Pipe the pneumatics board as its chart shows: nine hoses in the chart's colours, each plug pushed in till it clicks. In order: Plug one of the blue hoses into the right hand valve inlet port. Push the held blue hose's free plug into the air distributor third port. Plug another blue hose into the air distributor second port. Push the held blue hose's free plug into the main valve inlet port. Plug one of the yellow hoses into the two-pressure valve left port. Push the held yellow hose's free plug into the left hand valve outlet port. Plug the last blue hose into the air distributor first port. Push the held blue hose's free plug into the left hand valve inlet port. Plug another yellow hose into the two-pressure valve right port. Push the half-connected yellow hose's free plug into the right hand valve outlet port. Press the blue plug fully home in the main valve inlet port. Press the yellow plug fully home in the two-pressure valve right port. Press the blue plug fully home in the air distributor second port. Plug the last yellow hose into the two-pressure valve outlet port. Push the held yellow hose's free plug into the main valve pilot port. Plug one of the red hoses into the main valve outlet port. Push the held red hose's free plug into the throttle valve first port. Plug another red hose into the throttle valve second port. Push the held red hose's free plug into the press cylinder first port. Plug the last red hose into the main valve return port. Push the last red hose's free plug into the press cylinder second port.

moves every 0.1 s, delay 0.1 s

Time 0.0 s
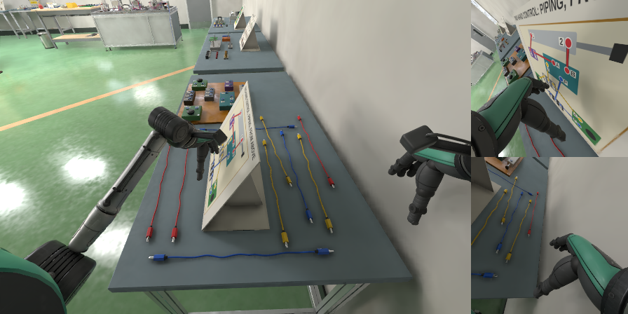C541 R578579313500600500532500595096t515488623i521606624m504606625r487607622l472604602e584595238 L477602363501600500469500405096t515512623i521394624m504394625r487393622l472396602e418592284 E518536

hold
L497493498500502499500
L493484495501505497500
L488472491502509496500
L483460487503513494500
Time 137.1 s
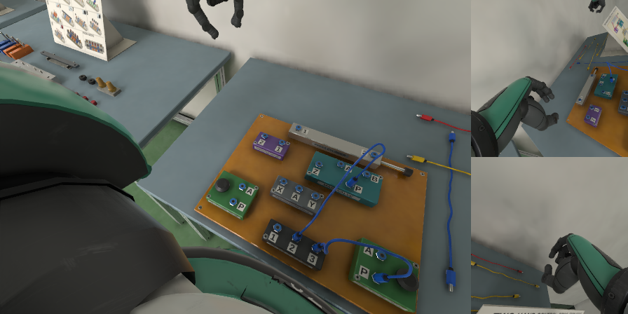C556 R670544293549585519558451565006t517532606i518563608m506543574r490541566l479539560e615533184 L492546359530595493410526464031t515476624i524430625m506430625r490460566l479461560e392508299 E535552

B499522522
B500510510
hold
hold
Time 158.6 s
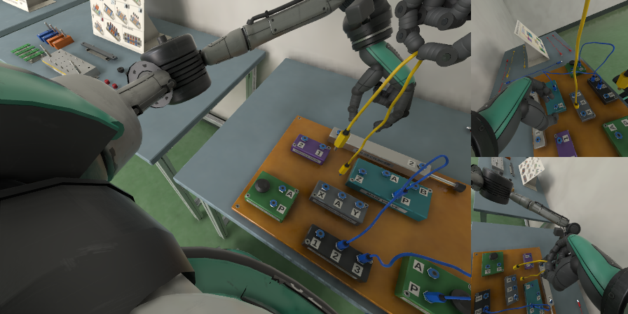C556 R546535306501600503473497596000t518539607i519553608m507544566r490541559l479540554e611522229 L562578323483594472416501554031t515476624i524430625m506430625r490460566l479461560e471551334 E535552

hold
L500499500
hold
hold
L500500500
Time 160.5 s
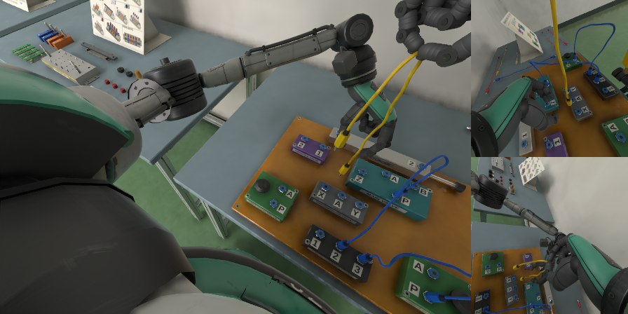C556 R546535306501600503473497596000t518539607i519553608m507544566r490541559l479540554e611522229 L559593317481594472416500555031t515476624i524430625m506430625r490460566l479461560e468560331 E535552

L490510480
L491508484
L493505489
hold
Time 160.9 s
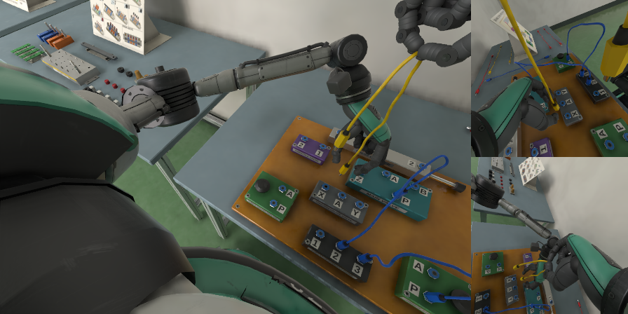C556 R546535306501600503473497596000t518539607i519553608m507544566r490541559l479540554e611522229 L555597309480594472416499555031t515476624i524430625m506430625r490460566l479461560e464563330 E535552

L499500498
hold
hold
L501498501t500498500i500503500m500503500
L501496501t500496500i500505500m500505500
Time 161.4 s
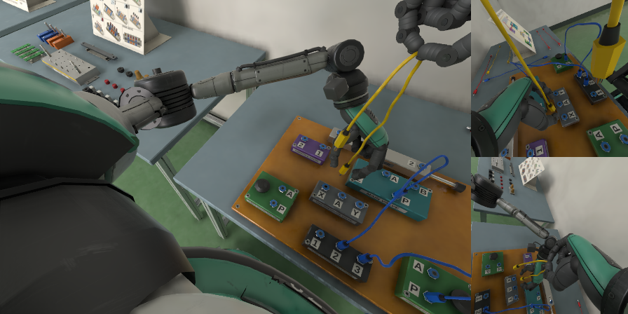C556 R546535306501600503473497596000t518539607i519553608m507544566r490541559l479540554e611522229 L554598308480594472416499555031t515476624i524430625m506430625r490460566l479461560e462564330 E535552

L500496500i500505500m500505500
Lt500497500i500505500m500505500
L500499500500500501500t500497500i500505500m500505500
Lt500497500i500505500m500505500
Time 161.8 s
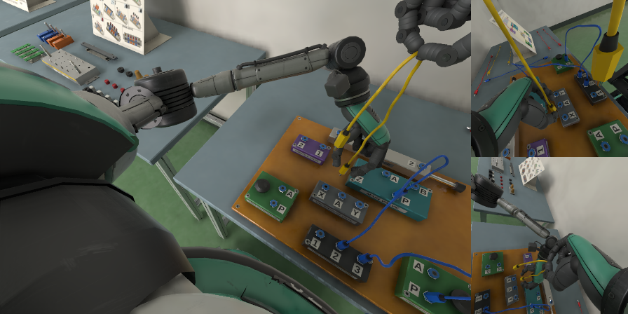C556 R546535306501600503473497596000t518539607i519553608m507544566r490541559l479540554e611522229 L554597308480594472416499555022t515472624i524435625m506435625r490460566l479461560e463563330 E535552

Lt500497500i500505500m500505500
Lt500497500i500505500m500505500
Lt500497500i500506500m500505500
Lt500496500i500506500m500505500
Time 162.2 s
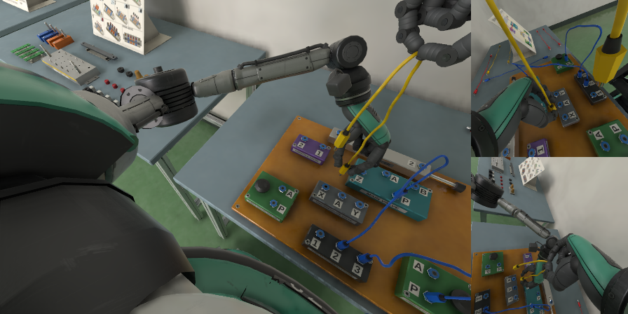C556 R546535306501600503473497596000t518539607i519553608m507544566r490541559l479540554e611522229 L555597308479594472416498555012t515469624i524442626m506442625r490460566l479461560e463563330 E535552

Lt500501500i500506500m500505500
Lt500499500i500502499m500501499
Lt501491498i499504498m500503498r500500499l500500499
Lt502483495i498505497m499504497r500500497l501500497
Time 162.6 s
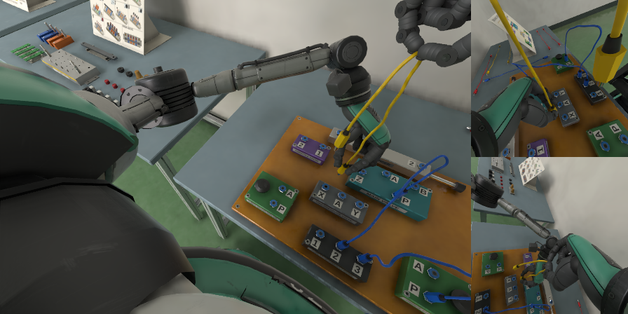C556 R546535306501600503473497596000t518539607i519553608m507544566r490541559l479540554e611522229 L555597308479594472416498555009t515470625i524446626m506446626r490460566l479461560e463563330 E535552

Lt502481494i498507497m499507497
Li498509496m499507496r500500497
Li498511496m500508496r500500497l501500498
Lt501484495l501500498
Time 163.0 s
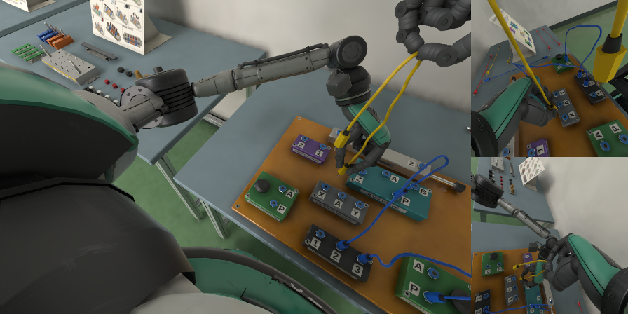C556 R546535306501600503473497596000t518539607i519553608m507544566r490541559l479540554e611522229 L555597308479594472416498555005t516466624i524445626m506446625r490460563l479461557e463563330 E535552

Lr500500497l500500498
R499501499 L497501499500499499500r500500497l500500498
R497504499499500500500 L492502496500497497500e484501502
R496510499 L488506494500495496500r500499497l500499498
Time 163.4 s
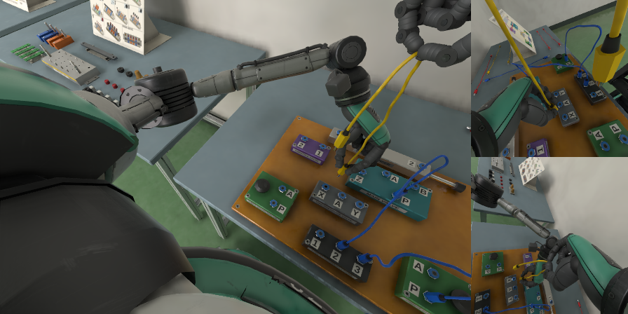C556 R546535306501600503473497596000t518539607i519553608m507544566r490541559l479540554e611522229 L554597308480594471416498554005t516466624i525446626m507446625r490460560l479461554e462564330 E535552

R497518500 L487514495500494495500
R501522501 L490518496500495495500
R505521503499499499500 L495517498500496497500r499499499l500499499
R507516503 L499512500
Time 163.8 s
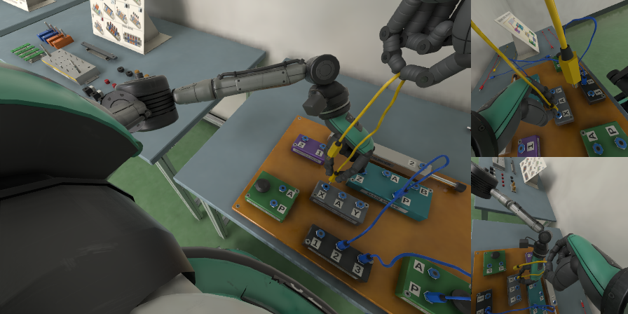C556 R545541305501600502473498596000t518539607i519553608m507544566r490541559l479540554e612525228 L550602306489595470412504548005t516466624i525446626m507446625r490459557l479460552e452566330 E535552

R504507502500500500500 L500506500
Lr500498499l500499499
hold
hold
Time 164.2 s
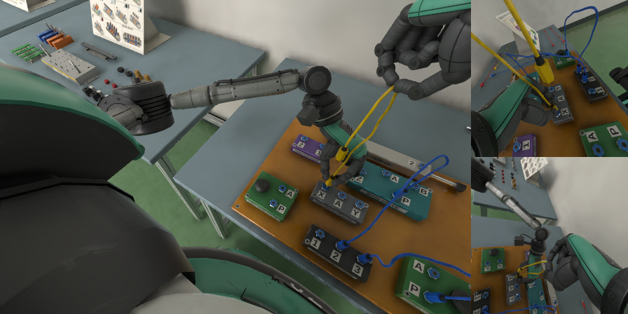C556 R547546306501600501473499596000t518539607i519553608m507544566r490541559l479540554e612527227 L549605305490595470411505546005t516466624i525446626m507446625r490458556l478459551e450567329 E535552

hold
hold
hold
hold
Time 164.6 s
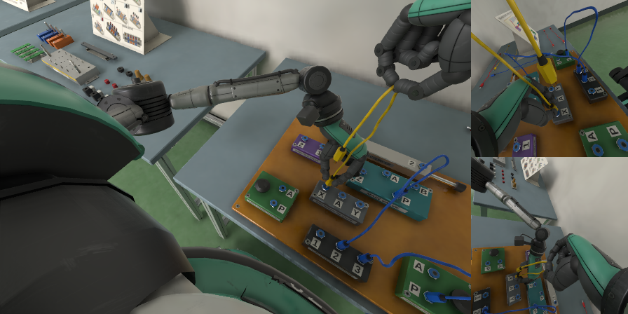C556 R547546306501600501473499596000t518539607i519553608m507544566r490541559l479540554e612527228 L549605305490595470411505546005t516466624i525446626m507446625r490457556l478458551e450567329 E535552

hold
hold
hold
hold
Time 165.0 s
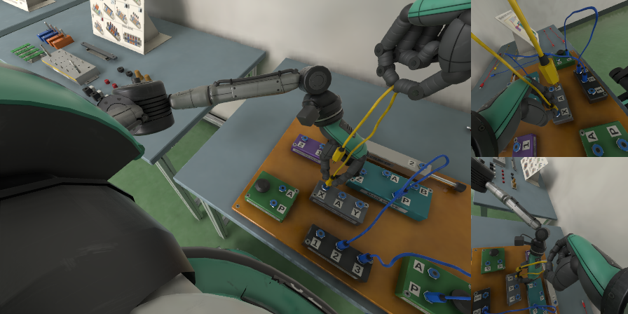C556 R547546306501600501473499596000t518539607i519553608m507544566r490541559l479540554e612527228 L549605305490595470411505546005t516466624i525446626m507446625r490457556l478458551e451567329 E535552

R500501500 L500500500503500498500
R500503500 L500500500505500497500
R500503500 L499500499506500497500
R500503499 L499500499505500498500
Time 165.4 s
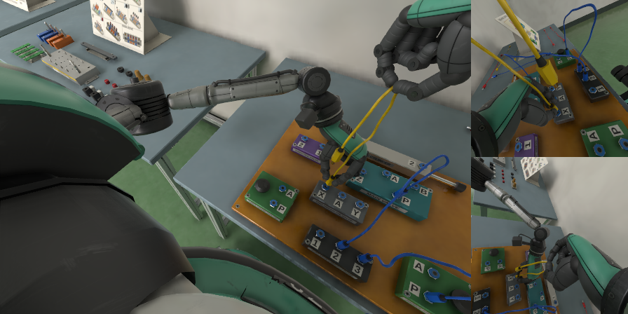C556 R547546306501600501473499596000t518539607i519553608m507544566r490541559l479540554e612528227 L550605306492596474412506546005t516466624i525446626m507446625r490457556l478458551e449567329 E535552

R500505499 L500501499503500499500i496511496m499507497
R500507500 L500503500
R500509500 L500504500
R500509500 L500505500
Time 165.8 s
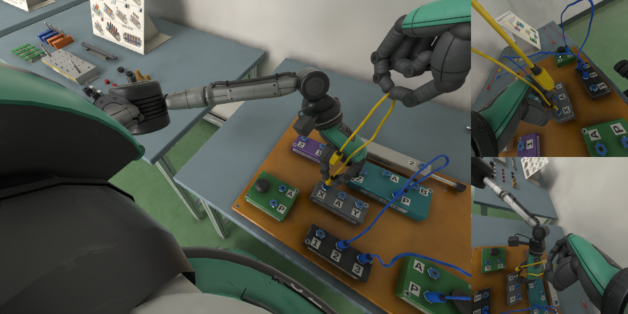C556 R547549306501600501473499596000t518539607i519553608m507544566r490541559l479540554e612529227 L549606306494597478412505547005t516466624i524445626m506446625r490457556l478458551e448567329 E535552

R500505500
hold
R500500500 L499501500
hold
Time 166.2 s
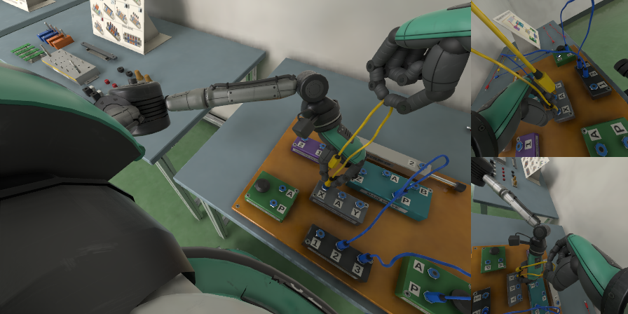C556 R547551306501600501473499596000t518539607i519553608m507544566r490541559l479540554e612530227 L549607306494597478412505547005t516466624i524445626m506447625r490457556l478458551e448568329 E535552

hold
L500504500
L500507501
L500510501
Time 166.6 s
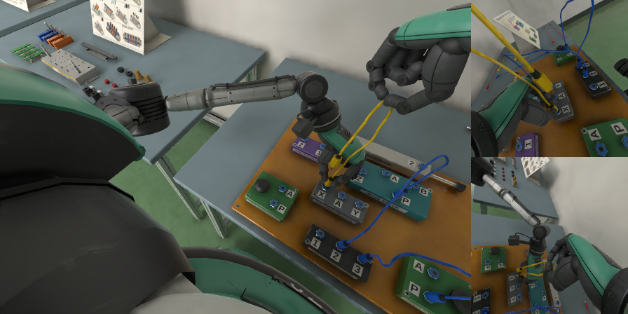C556 R547551306501600501473499596000t518539607i519553608m507544566r490541559l479540554e612530227 L549608306494597478412505547005t516466624i524445626m506447625r490457556l478458551e448568329 E535552

L500512500
L499513500
L499513501
hold
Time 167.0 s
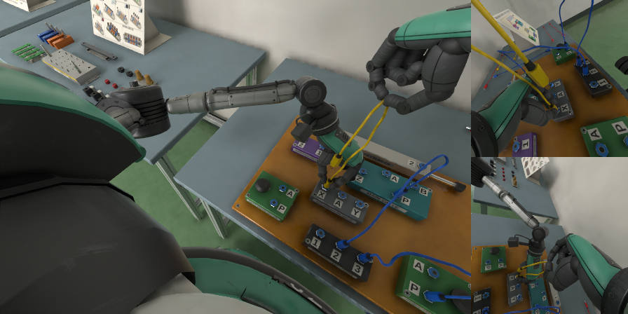C556 R547551306501600502473499596000t518539607i519553608m507544566r490541559l479540554e612530227 L550611306495597478412505547005t516466624i524445626m506447625r490457556l478458551e449569328 E535552

Li497512495m500504498
L500508501
hold
hold
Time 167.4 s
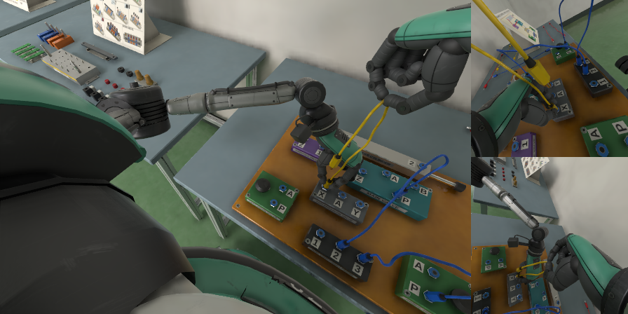C556 R547551306501600502473499596000t518539607i519553608m507544566r490541559l479540554e612530227 L550611306495597478412506547005t516466624i523445626m506447624r490457556l478458551e449569328 E535552

L500503501t499483494m500504499
L500500501
L500498500
L500498500
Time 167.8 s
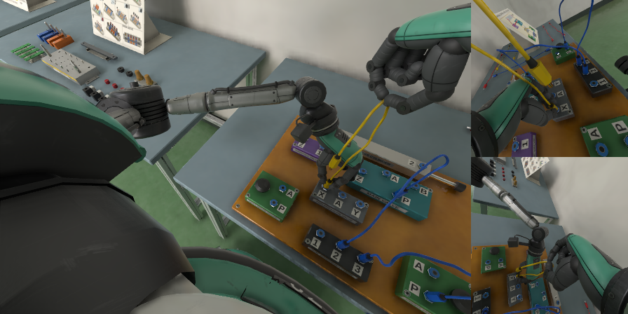C556 R547551306501600501473499596000t518539607i519553608m507544566r490541559l479540554e612530227 L550611306494597478412505547005t516466624i523445626m506447625r490457556l478458551e449569328 E535552

hold
hold
Lt500492498i499507498m500503499
L501500501t501500500i500501500m500501500
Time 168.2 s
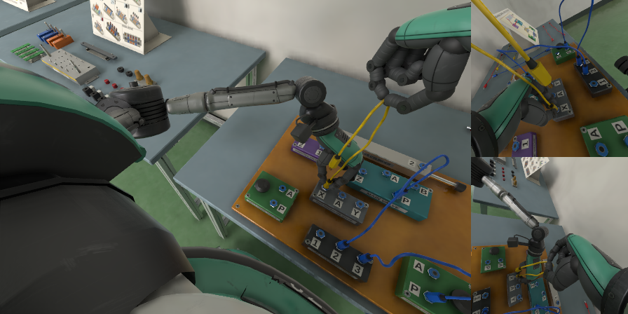C556 R547551306501600501473499596000t518539607i519553608m507544566r490541559l479540554e612530227 L549611306494597478412505547005t516466624i523445626m506447625r490457556l478458551e448569328 E535552

Lt500501500i500499500m500499500
Lt500501500i499498500m500498500
Lt499502500i499498500m500497500
Lt499502500i499498500m500496500
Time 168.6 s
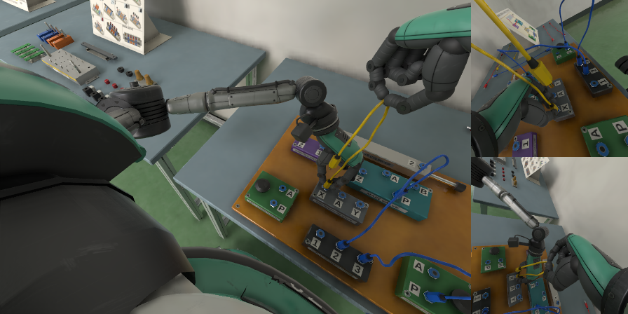C556 R547551306501600501473499596000t518539607i519553608m507544566r490541559l479540554e612530227 L550611306494597478412505547009t516468624i523442627m506446626r490457556l478458551e449569328 E535552

Lt499508500i500489499m500488500r500502504l501502502
Lt500509500i500488499m500487500r500501504l500501503
Lt500506500i501491499r500502507l501502505
Lt500501500l500501503
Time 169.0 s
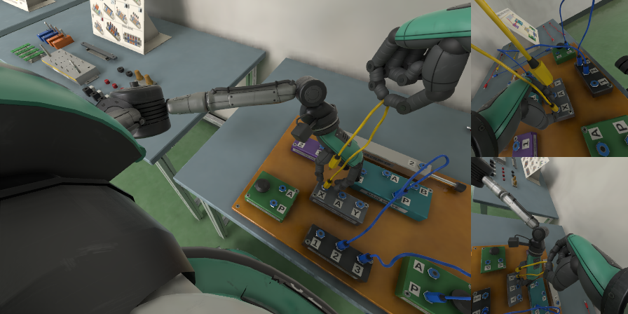C556 R547551306501600501473499596000t518539607i519553608m507544566r490541559l479540554e612530226 L550611306494597478412505547028t515476624i523432626m506433626r490458559l478459553e449569328 E535552

Lr500500504l501502503
L500495501i500501500r500500502l501501503
L501489503r500500502
L500483507500499500500l500500502
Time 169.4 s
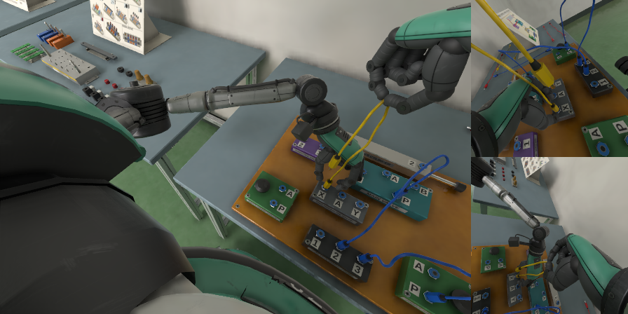C556 R547551306501600501473499596000t518539607i519553608m507544566r490541559l479540554e612530226 L550609306494597478412505547029t515476624i524431625m506431626r490459564l479461558e449569328 E535552

L496480512499497500500r500500502
R498501501500501500500 L485481522499493501500l500500501
R494504504500503500500 L475485530498490502500e471485503
R483511511501506500500 L469487534497488502500
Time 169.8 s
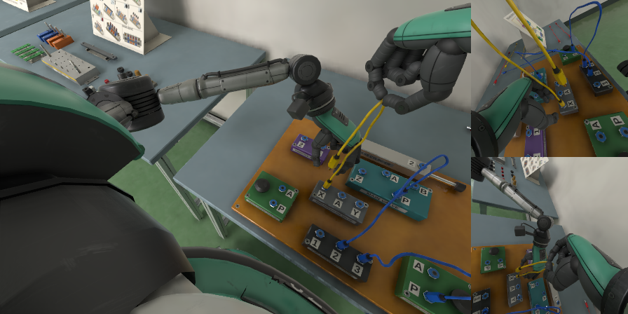C556 R546552307501600502474499597000t518539607i519553608m507544566r490541559l479540554e612530227 L546601314495597477408505540029t515476624i524432625m506431626r490459566l479461559e445565330 E535552

R473519517503510500500 L466488535497487501500
R466525521504514500500i500496498 L462491531497486502500
R463527524504515500500t500505497 L459492526497486503500
R462527524504515500500t500506497i500495498m500500499r500501499l500501499 L456493520497485503500
